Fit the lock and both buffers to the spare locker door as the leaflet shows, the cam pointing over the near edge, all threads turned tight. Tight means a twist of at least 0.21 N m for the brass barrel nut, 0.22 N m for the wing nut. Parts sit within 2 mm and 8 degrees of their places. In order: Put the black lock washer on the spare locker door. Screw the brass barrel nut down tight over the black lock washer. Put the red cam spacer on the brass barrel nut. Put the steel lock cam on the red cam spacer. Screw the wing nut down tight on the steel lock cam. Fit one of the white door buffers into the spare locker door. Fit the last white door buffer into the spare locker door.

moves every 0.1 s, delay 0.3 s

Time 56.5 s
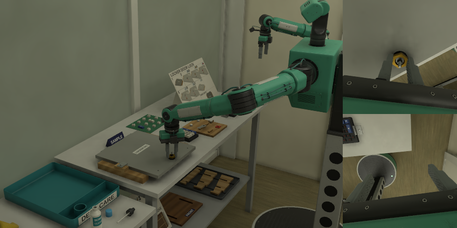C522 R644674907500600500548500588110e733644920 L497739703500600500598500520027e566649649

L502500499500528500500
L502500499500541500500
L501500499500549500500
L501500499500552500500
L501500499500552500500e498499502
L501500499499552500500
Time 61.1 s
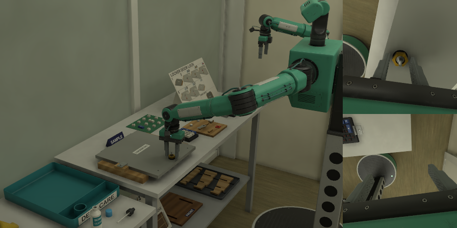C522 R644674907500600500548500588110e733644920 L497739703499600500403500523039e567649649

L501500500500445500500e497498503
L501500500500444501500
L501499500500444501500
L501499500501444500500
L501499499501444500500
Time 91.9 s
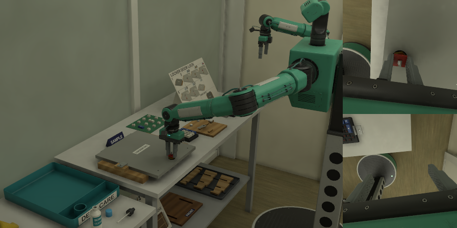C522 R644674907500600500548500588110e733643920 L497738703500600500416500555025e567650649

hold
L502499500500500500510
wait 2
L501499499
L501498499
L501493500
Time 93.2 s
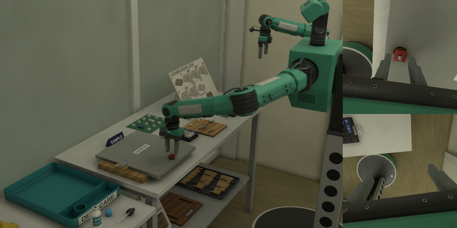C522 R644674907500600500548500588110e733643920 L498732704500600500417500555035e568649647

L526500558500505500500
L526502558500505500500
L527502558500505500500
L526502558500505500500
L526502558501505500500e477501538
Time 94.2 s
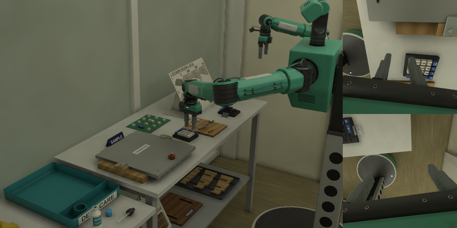C522 R644674907500600500548500588110e733643920 L524726760499600500427499568035e551648672

L526503557501505500500
L524503552500504500500
L521504546500504500500
L515509532501503500500
L509515518501502500500
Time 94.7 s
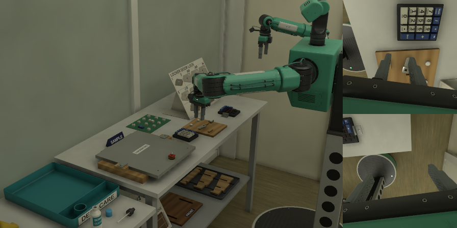C522 R644674908500600500548500588110e734643919 L540728794500600500434500575035e542651705

L504515506
L501511501
L500507499e500501504
L500504499
hold
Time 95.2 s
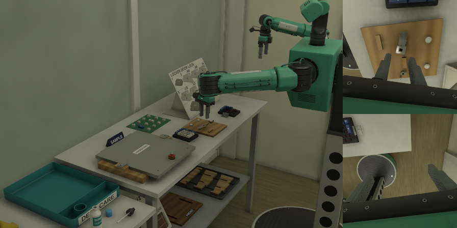C522 R644674908500600500548500588110e734643919 L546734807500600500437500578035e542655716

L501500499
hold
hold
hold
hold
L500499498
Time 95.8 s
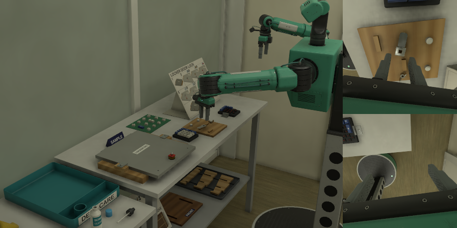C522 R644674908500600500548500588110e734643919 L546736807500600500437500578035e542655716

L500499497
hold
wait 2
L500507499
L499514500
L499519500
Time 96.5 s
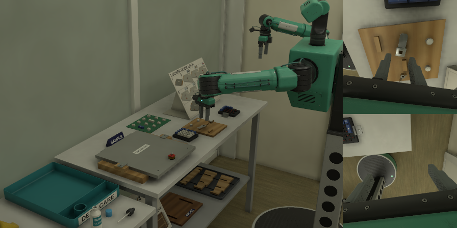C522 R644674908500600500548500588110e734643919 L545736806500600500437500578035e542655716

L499519500
L500516499
L500511498
L500506498
L501504499
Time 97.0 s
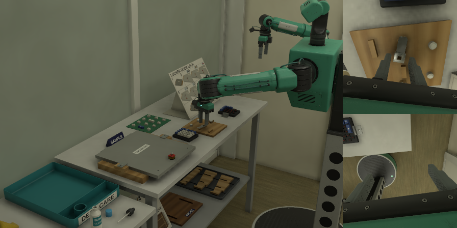C522 R644674908500600500548500588110e734643919 L545744807500600500437500578035e543659717

hold
hold
L500499498500500500481
hold
hold
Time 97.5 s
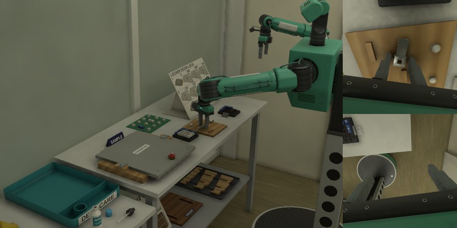C522 R644674908500600500548500588110e734643919 L545747807500600500437500578035e543661718

hold
L501498499
L501493499
L500486499500500500490
L500482499
L501481499
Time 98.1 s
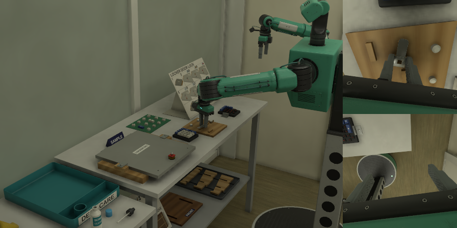C522 R644674908500600500548500588110e734643919 L545746807500600500437500578023e543661718

L501484499
L500488499
L500492498
L500495499
hold
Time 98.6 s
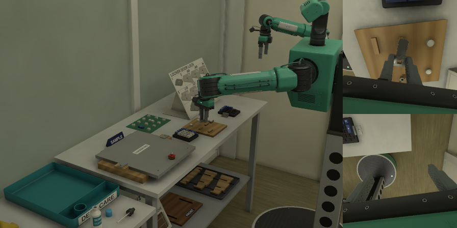C522 R644674908500600500548500588110e734643919 L545738807500600500437500578023e542657717

hold
hold
L501491497
L499484494500498500500
L493480481500490500500
L487482465500483500500
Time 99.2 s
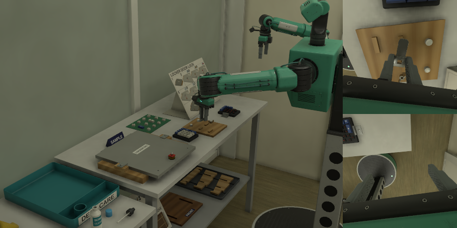C522 R644674908500600500548500588110e734643919 L545737807500600500437500578023e542656716

L480487450501476500500e504490455
L476493441500471500500
L475496438500469500500
L475496438500469500500
L475496438500469500500
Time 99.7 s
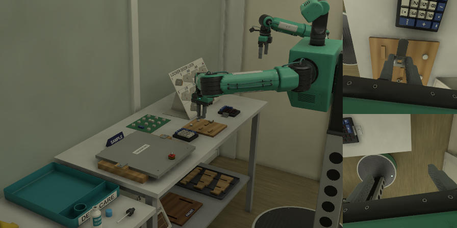C522 R644674908500600500548500588110e734643919 L538729791500600500417499556023e544650696

L475495438500469500500
L475495438500469500500e521495456
L475496438500468500500e521493461
L475496439500469500500
L475496438500469500500
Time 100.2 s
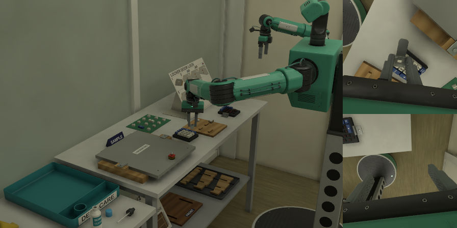C522 R644674908500600500548500588110e734643919 L523727758500600500400500501023e553649668

L475495438500469500500
L476495439499469500500
L477496443499471500500
L479497448500474500500
L484499459500480500500
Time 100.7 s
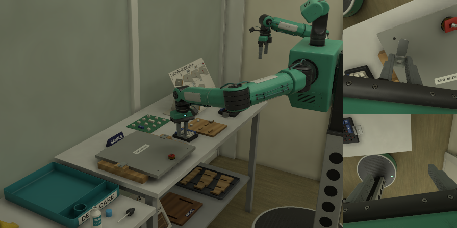C522 R644674907500600500548500588110e733644920 L508725725500600501416500445023e565648651

L489502472499486500500e504498496
L494505485499492501500e500499500
L498507494500497501500e499501501
L500506498500499500500e498501502
L501503499
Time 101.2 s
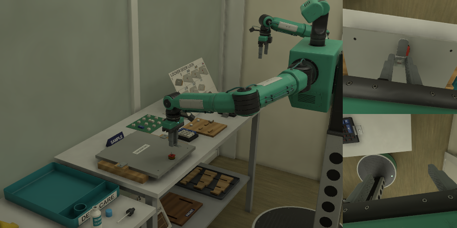C522 R644674907500600500548500588110e733643920 L498725703500600500443500418023e570648646

hold
L502500500
hold
hold
hold
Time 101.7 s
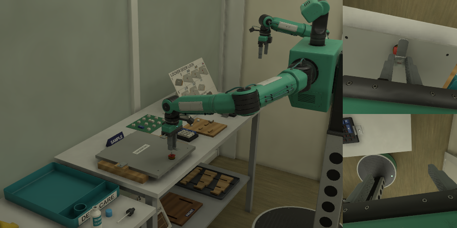C522 R644674907500600500548500588110e733643920 L498728702500600500445500417023e569649646

hold
L501499501
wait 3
L501500500
L501502501
L501504501
L501504500
L501504500
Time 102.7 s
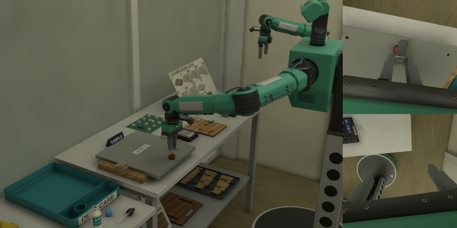C522 R644674907500600500548500588110e733643920 L498728703500600500445500417023e569649646

L501504500
L501504500
L501504500
L501505500
L501505500
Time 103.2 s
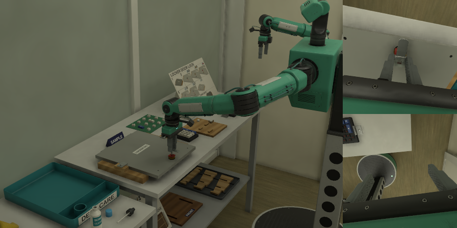C522 R644674907500600500548500588110e733643920 L498731703500600500445500417023e569649647

L501504500
L501504499
L501504499
L501504500
L501504500
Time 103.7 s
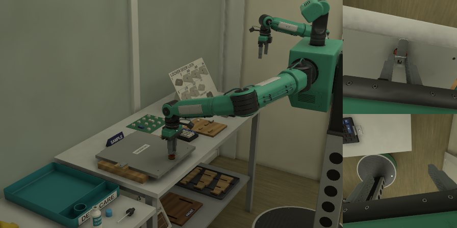C522 R644674907500600500548500588110e733643920 L498734703500600500445500417023e568650647

L501503500
L501502500
hold
hold
hold
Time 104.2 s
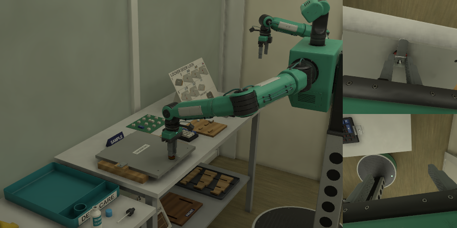C522 R644674907500600500548500588110e733643920 L498736703500600500445500417023e568651648

hold
L500499500
L500500500
L501499500
hold
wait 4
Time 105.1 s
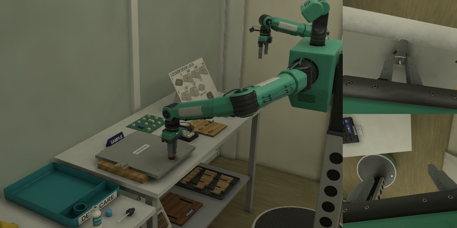C522 R644674907500600500548500588110e733643920 L498737703500600500445500417023e568651648

L500499500500500500510
hold
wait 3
L501493500
L502485501500500501494
L505473507500498501500
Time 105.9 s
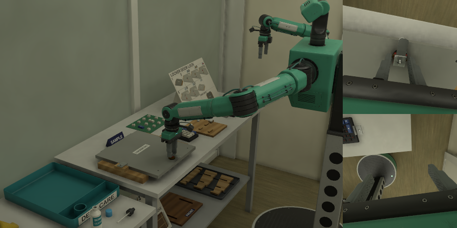C522 R644674907500600500548500588110e733643920 L498737703500600500445500417033e568651648

L509465516500497500500
L516471533500494500500
L524485549500490500500
L528496559500489499500
L529502561500489499500e479499524
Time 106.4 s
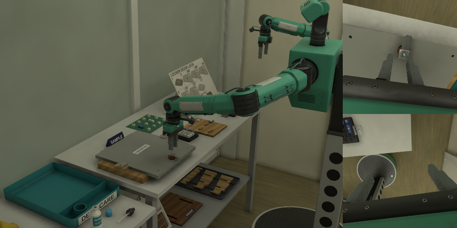C522 R644674907500600500548500588110e733643920 L500725708499600500448500415027e568648647

L529504560500488500500e478500528
L528503559501488500500e478501530
L529504559501488500500e476502536
L529504559500489500500
L528503560500489500500
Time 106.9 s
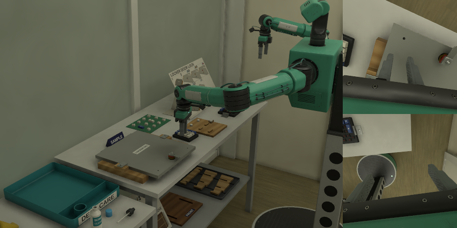C522 R644674908500600500548500588110e733643920 L515724739499600500467500406027e558649660

L528503559500488500500
L529504559501488500500
L529503559501488500500e483506551
L528504559501489500500e485505557
L528504559500489500500e488505559
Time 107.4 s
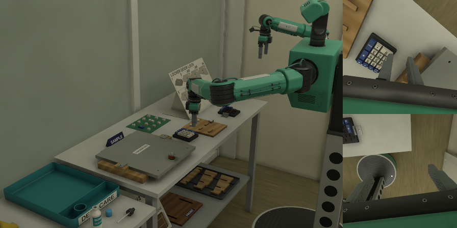C522 R644674908500600500548500588110e733644920 L530727768499600499485499401027e549651678

L528504559500488500500
L528502558501488500500
L527503555501489500500
L525505550501490500500
L518510537501493500500
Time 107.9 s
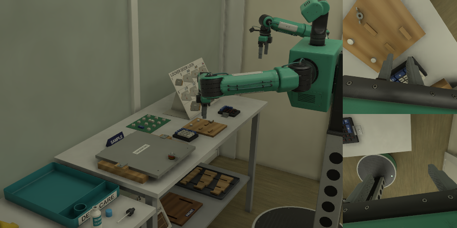C522 R644674908500600500548500588110e734643919 L545729800499600499507499400027e542654708

L511515522501496500500
L505515509500498500500
L502512502500499500500
L501508499
L500505499
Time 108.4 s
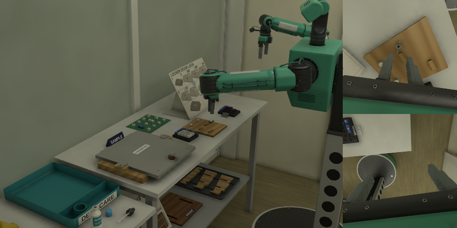C522 R644674908500600500548500588110e733643920 L557735824500600500523500403027e545660733

L500502499
hold
hold
hold
hold
